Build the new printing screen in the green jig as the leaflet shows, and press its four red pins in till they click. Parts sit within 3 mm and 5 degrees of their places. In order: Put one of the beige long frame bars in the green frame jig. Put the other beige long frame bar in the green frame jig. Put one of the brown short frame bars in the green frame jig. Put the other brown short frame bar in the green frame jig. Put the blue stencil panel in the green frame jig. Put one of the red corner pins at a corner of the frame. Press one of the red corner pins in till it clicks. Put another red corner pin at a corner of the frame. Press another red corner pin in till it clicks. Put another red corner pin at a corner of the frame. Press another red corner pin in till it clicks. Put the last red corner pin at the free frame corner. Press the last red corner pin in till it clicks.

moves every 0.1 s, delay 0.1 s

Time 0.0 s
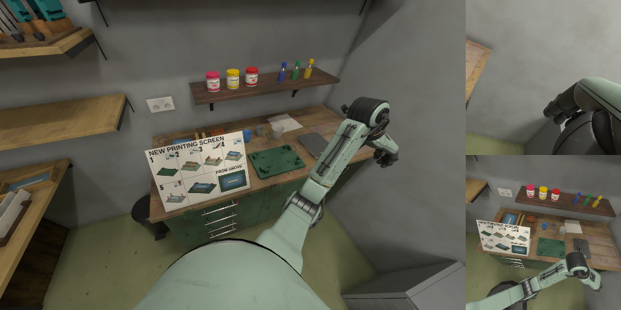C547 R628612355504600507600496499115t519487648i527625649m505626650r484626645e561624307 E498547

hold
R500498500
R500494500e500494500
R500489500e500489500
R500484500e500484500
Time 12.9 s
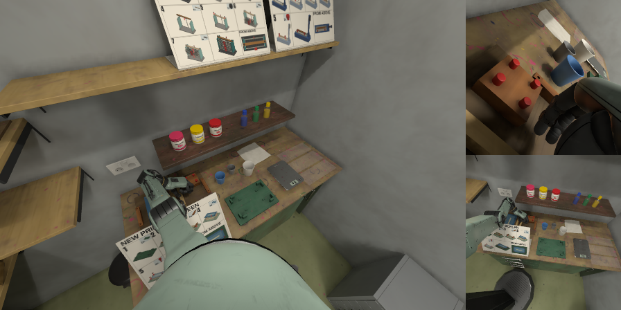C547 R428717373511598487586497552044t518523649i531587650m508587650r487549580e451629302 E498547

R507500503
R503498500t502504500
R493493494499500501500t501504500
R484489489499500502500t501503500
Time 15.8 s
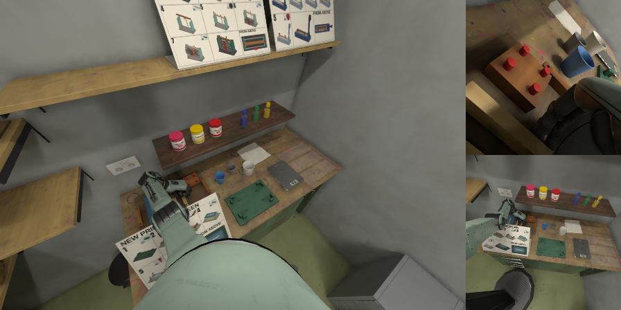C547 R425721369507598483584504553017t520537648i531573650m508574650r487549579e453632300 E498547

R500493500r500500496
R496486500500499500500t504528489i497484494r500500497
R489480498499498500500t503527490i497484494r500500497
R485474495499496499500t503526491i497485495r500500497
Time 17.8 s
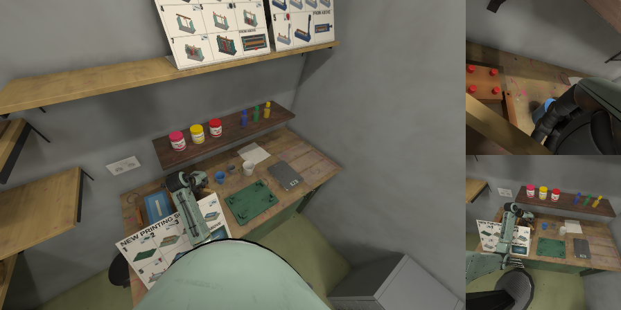C547 R462686362512599494518503598014t519539649i530572650m508573649r486552568e491664268 E498547

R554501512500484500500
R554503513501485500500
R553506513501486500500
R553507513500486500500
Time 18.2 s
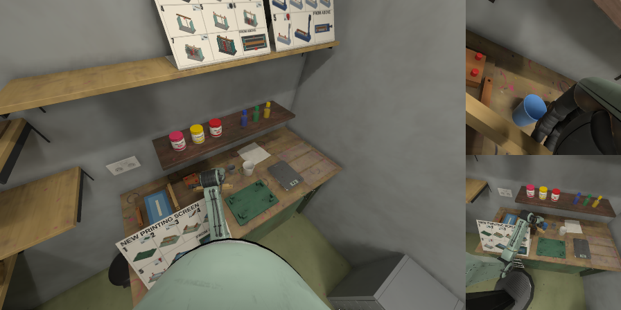C547 R486687368512599497494503600014t519539649i530572650m508573649r486552568e500665264 E498547

R552509513500486499500
R552511514501486499500
R551515514501487499500
R550518513500487498500
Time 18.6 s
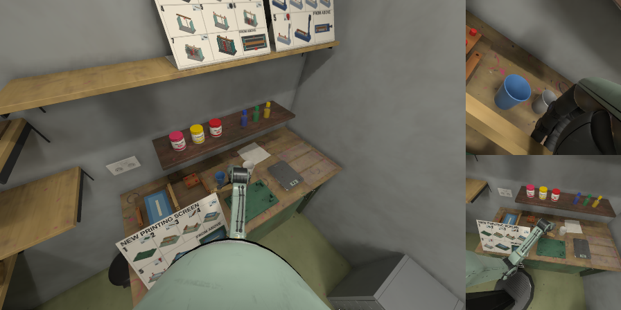C547 R509692375513599500472503596014t519539649i530572650m508573649r486552568e507665267 E498547

R547523512501487497500
R544528511501487497500
R534529507501488498500
R521527503501491498500
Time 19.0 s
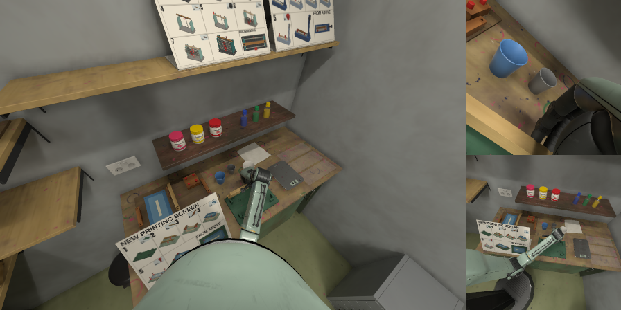C547 R529703381515599504453504588014t519539649i530572650m508573649r486552568e514663273 E498547

R509519500501494498500
hold
hold
hold
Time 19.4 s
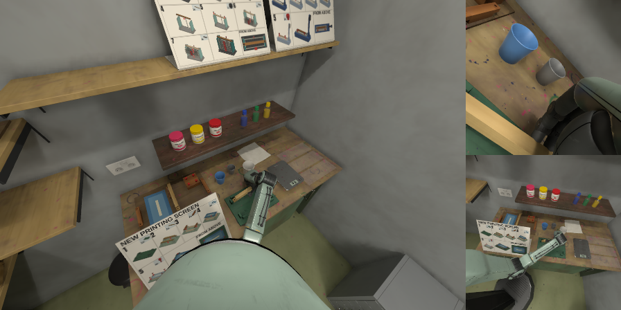C547 R533709381517598506447504585014t519539649i530572650m508573649r486552568e516662274 E498547

hold
hold
R501500501500501504500
R502500501499501509500
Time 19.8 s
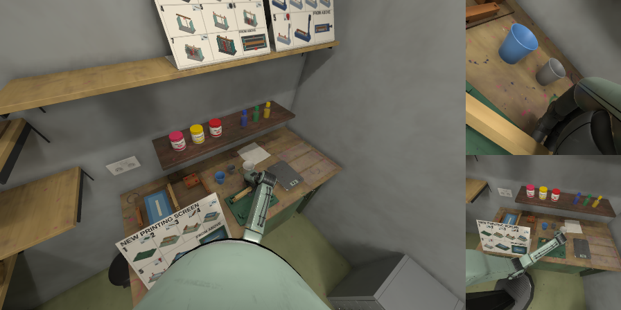C547 R533709381516599506447504585014t519539649i530572650m508573649r486552568e516662274 E498547

R504499501499501510500i499490497
R504499501499501509500
R502500500499501506500
R500500500
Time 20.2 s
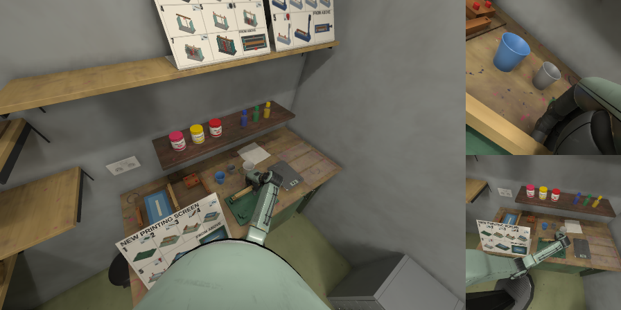C547 R533709381502600504448498586014t520539649i531572650m508573649r486552568e519661276 E498547

R499502500t502519494m500493497
R499504500500500499500
R498504499t502518494
R498503499500500501500
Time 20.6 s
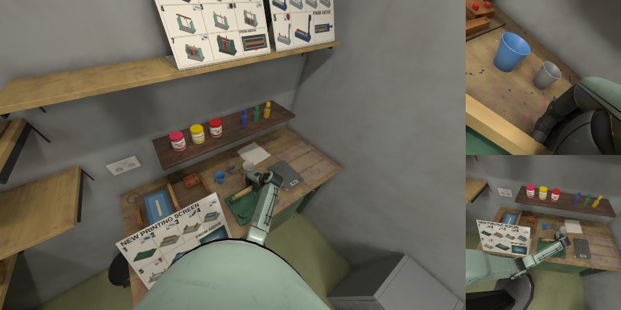C547 R533710382502600504449498586014t519539648i531572650m509573649r486552568e520661277 E498547

R499504499499500502500
R500507500498500503500
R500510501
R500511502t503519494m499492497
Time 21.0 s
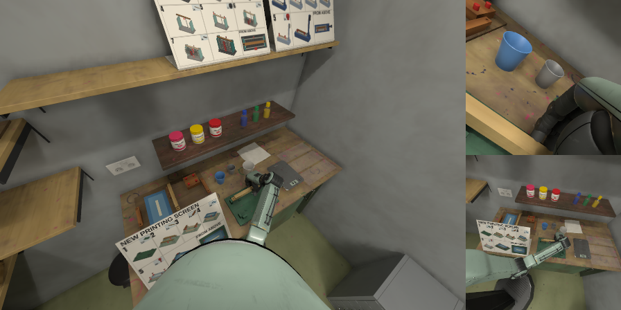C547 R533713382499600502449498586014t519539648i531572650m509573649r486552568e520661277 E498547

R499511501
R499509500
R499506501
hold
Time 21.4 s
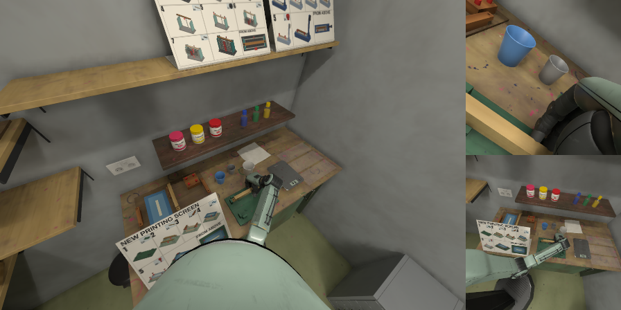C547 R533717382499600502449498586014t520539648i531572650m508573649r486552568e520661278 E498547

R500501501
hold
hold
R500500500
hold
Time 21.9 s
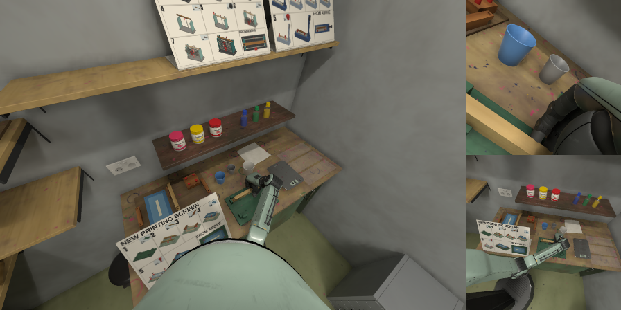C547 R533718382499600502449498586014t520538649i531571650m508572649r486552568e520660278 E498547

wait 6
Rt502514496i499493498m499495498
Rt500504499i500498499m500499499
Rt500499500i500501500m500501500
hold
Rt500499500i500501500m500501500
Ri500501500m500501500
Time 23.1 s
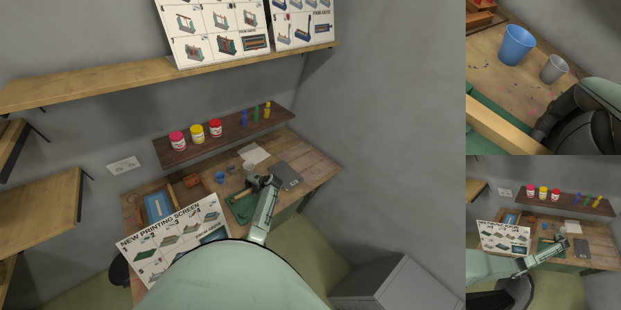C547 R533717382499600502449498586017t519537649i531573650m508574649r486552568e520661278 E498547

Rt500497500i500504500m500504500
Rt500493499i500509499m500507500r500498504
Rt500490500i500511500m500510501r501497507
Rt500491500i500510500m500509501r501497508
Rt500495500r500499507
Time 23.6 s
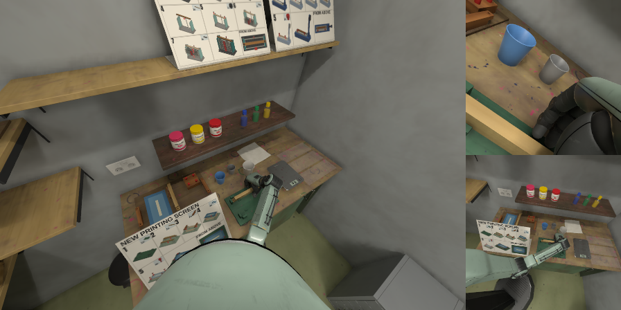C547 R533718382499600502449498586035t519528648i531583650m508582650r486549573e520661278 E498547

Rm500503500r500500505
Rr500500503
hold
R500498500r500500501
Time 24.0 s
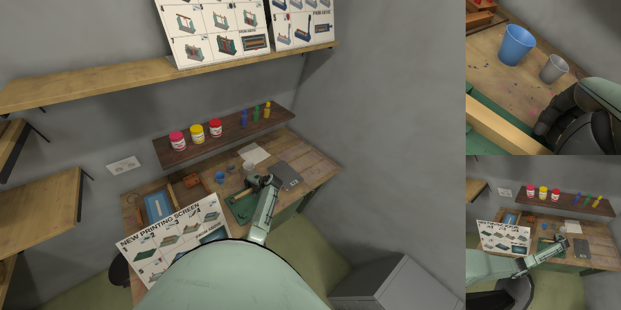C547 R533718382499600502449498586042t519525648i531587650m508587650r487549579e520661278 E498547

R499493500
R498487501500501501500
R493480503500504502500
R485475503499508503500
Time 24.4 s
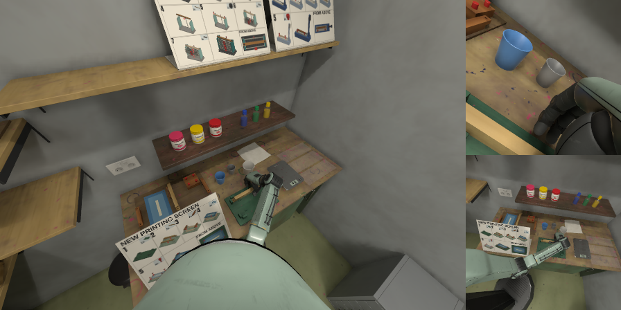C547 R532714382499600502449497586042t519525648i531587650m508587650r487549580e520661278 E498547

R472473502499512504500
R461473501498515504500
R455475498498515505500
R453477495498515505500
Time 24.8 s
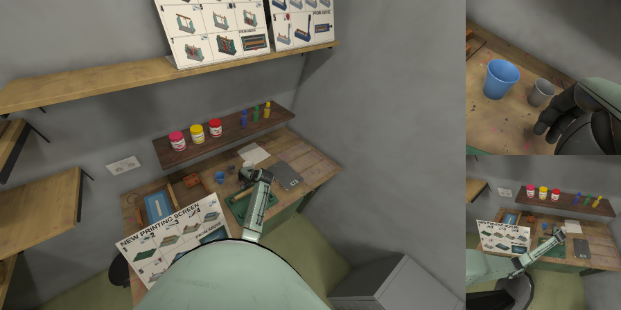C547 R521703383494600501465497594042t519525648i531587650m508587650r487549580e515662275 E498547

R452481492498514504500
R452483491498514503500
R452485490497514503500
R451487488497514503500
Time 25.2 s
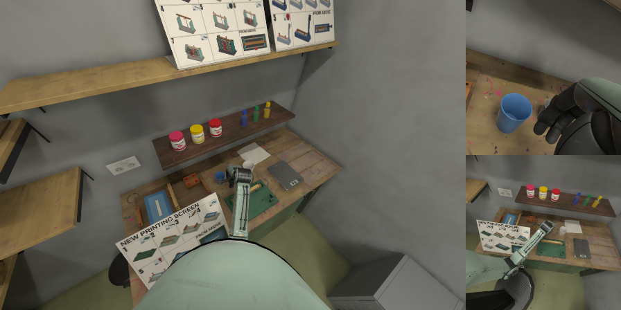C547 R497693379488599500490499600042t519525648i531587650m508587650r487549580e508665268 E498547

R451489487497514503500
R451491486497514503500
R451492486497514502500
R450494486497514501500
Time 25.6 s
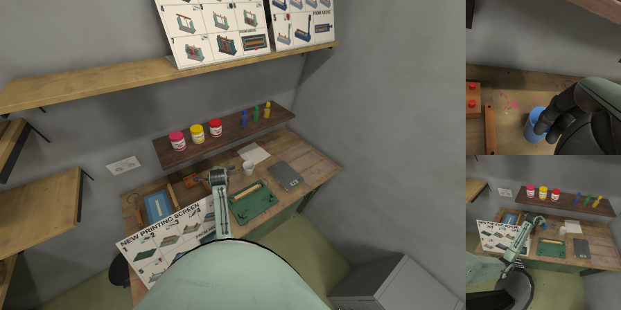C547 R475688372484599499512503599042t519525648i531587650m508587650r487549580e502665265 E498547

R450496486497515501500
R449498486496515500500
R449499487496515500500
R449501489496515500500
